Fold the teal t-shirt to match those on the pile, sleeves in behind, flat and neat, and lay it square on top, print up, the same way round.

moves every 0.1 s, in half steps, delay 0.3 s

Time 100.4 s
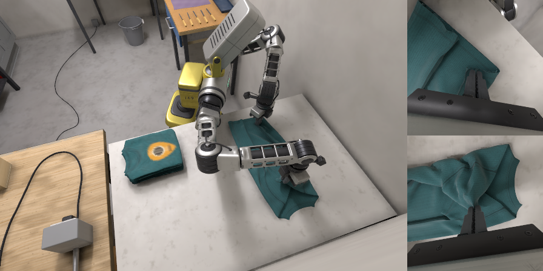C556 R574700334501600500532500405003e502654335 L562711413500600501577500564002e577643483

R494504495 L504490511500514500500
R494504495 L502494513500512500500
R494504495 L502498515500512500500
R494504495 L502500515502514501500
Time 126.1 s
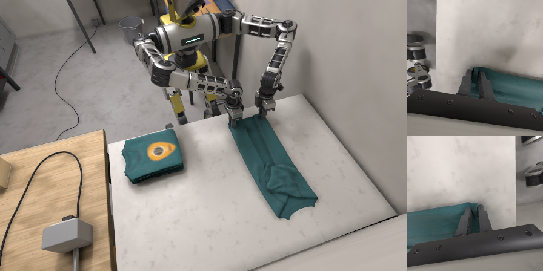C556 R530712410503599490471511595012e460636416 L568712422503599489529489405012e594644493

R501506496500500500497 L501508496502500501497
R501508496
hold
L501510498
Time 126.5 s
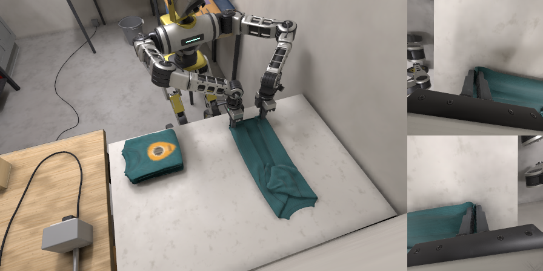C556 R531712409503599490471510595004e460637416 L568712421503599489529489405005e593644492

hold
R500508497500500500490 L501508498500500500490
hold
L501510498
hold
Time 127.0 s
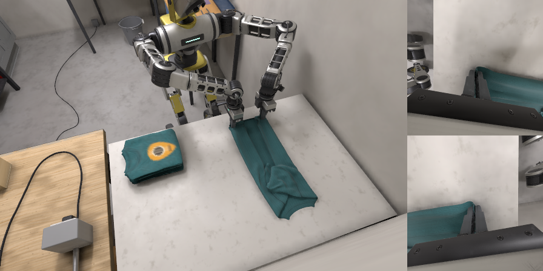C556 R531712409503599490471510595004e460637416 L568712421503599489529489405004e593644492

R500510497
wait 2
R498504499 L500504500
R497498500 L499498502
R496492505499500502500 L497492503500502500500
R495486506497500500500 L496488507498502499500
R495482509 L495484509
R495482509498500499500 L493482508498500499500
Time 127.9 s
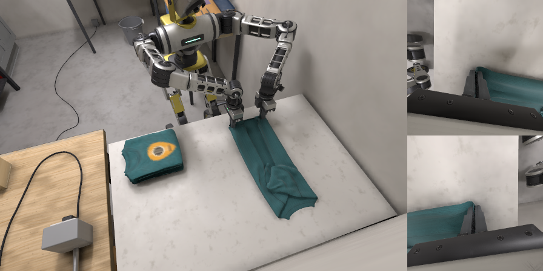C556 R530712409503599490471510595004e460636415 L568712421503599489529489405004e594644493

R494482510498500499500 L493482508
R492480509497500500500 L495480509497500500500
R492478509497500500500 L494478510
R491476511497500500500 L492476512497500500500
